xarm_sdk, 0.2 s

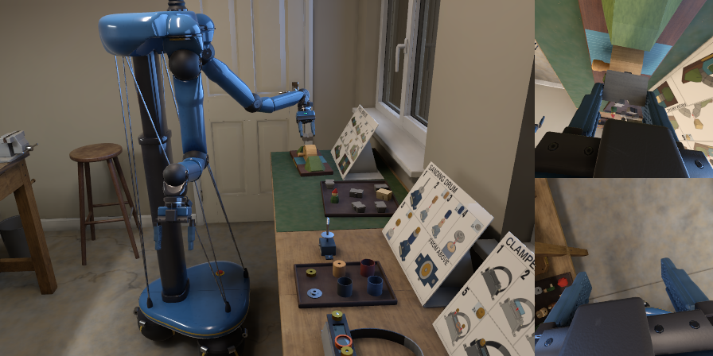R 60 -612 82, -4 -42 -91, -100 9 0, 94. L 569 398 140, 6 -60 -80, 100 9 1, 53. Base. Camera 368 -1791 765, -1 93 -37, 100 -1 -3
right.set_servo_cartesian([60.1, -612.0, 81.6, 179.9, -25.1, -95.1])
right.set_gripper_position(850)
left.set_servo_cartesian([569.1, 397.8, 139.9, 179.5, 37.2, 95.0])
left.set_gripper_position(483)
base.move(0.0, 0.0, 0.0)

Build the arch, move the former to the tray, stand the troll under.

left.set_servo_cartesian([569.3, 397.8, 129.6, 180.2, 37.1, 95.4])
left.set_gripper_position(396)
